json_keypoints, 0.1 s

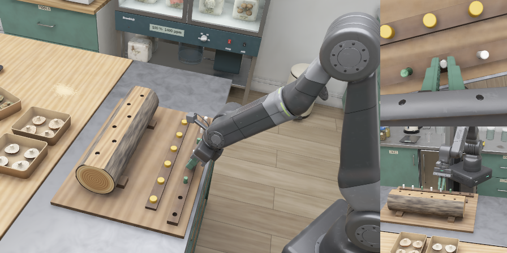R 213 -468 53, 19 -36 -91, -89 -46 -1, 11. Camera 773 69 838, -54 -55 -64, -76 65 9
{"arm": {"points": [189.9, -425.7, 162.6, 226.5, -461.3, 52.9, 199.3, -475.5, 52.7]}}

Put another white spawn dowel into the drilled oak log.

{"arm": {"points": [190.8, -426.3, 166.9, 222.9, -464.2, 57.2, 204.7, -473.7, 57.1]}}
